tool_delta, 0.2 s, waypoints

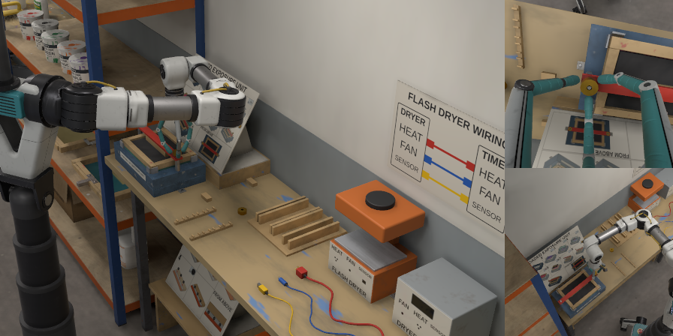R -232 1190 2142, 0 100 0, -23 0 97, 34, tips 0 -24 199, 21 11 200, -21 12 199. Base. Camera 1331, 1 50 86, 100 -1 0

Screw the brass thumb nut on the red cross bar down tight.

R500501500500500502494t500504500i495498500m504498500 B500500500
